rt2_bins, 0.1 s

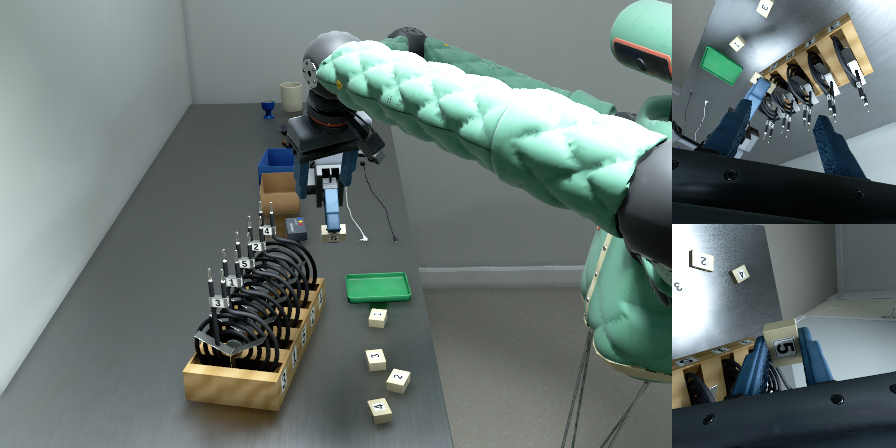R 624 197 259, -19 76 -62, -14 60 78, 29. L 622 276 374, 17 -34 -93, 80 59 -7, 64. Camera 420 1325 795, 16 -90 -42, -99 -16 -2

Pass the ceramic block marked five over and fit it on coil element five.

0 128 127 134 135 128 128 255 127 122 123 125 124 115 107
